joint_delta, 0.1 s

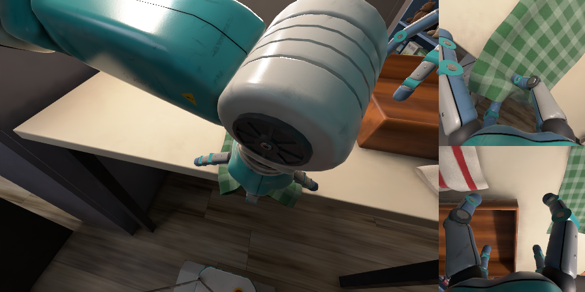R joints 61 48 -54 101 76 -98 15, 457 -214 141, -1 -1 -100, 71 71 -1, 120, tips 0 -66 123, 67 0 123, 0 67 123, -67 0 123. L joints 61 14 -87 109 -141 93 108, 318 1 12, 34 1 -94, 94 1 34, 11, tips 0 8 124, 96 0 108, 0 -16 125, -92 0 112. Torso joints 526. Base. Head 14 49. Camera 152 19 267, 64 16 -75, 25 -97 0

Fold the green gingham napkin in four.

R500500500500500500500499t500500500i499500500m500500499r500500500 L499500499504499503503489t500494499i500500500m500509498r497500497 B500500500
